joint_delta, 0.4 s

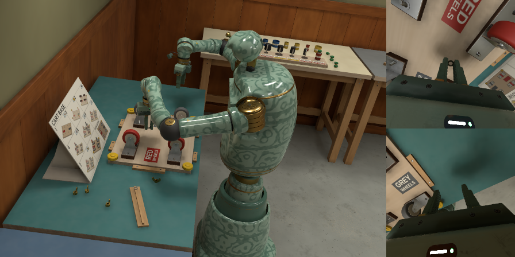R joints 95 77 -76 125 -127 121 24, 392 -347 157, 1 0 -100, -30 -96 0, 52. L joints 83 13 -72 87 120 -129 46, 499 27 92, -1 0 -100, 95 32 -1, 14. Torso joints 286. Base. Camera 307 1670 1073, -1 -86 -50, -99 -6 12

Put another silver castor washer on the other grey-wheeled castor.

R500500501501501500501500 L527270535147377562334486 B500500500
